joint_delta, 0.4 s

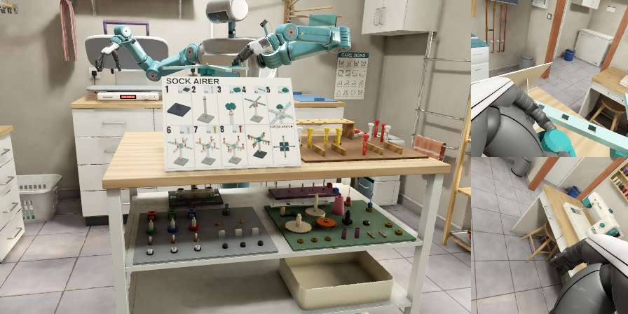R joints 17 66 39 102 71 -104 -3, 388 -552 1132, 0 0 -100, 100 0 0, 96, tips 15 -12 123, 21 106 124, 4 106 125. L joints 54 108 -37 132 108 -32 66, 419 292 1192, 21 -76 -61, -96 -29 3, 15, tips 15 -25 124, 15 -66 125, 7 -45 63. Torso joints 320. Base. Camera 1560 1115 1208, -78 -56 -27, -59 81 2

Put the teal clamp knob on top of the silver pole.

R500500503500500499499500 L574195601429492282481485t501482495i503515495m500500500 B500500500
